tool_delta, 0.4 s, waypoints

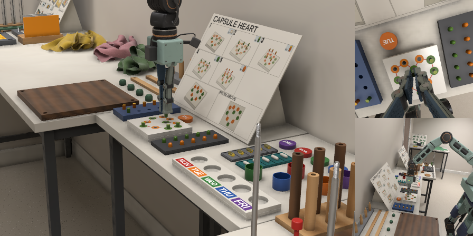R -31 467 1498, 1 100 0, 46 -1 -89, 7. Base. Camera 535, 0 32 95, 100 0 0

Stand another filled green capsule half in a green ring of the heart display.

R499500514500500500493 B500500500
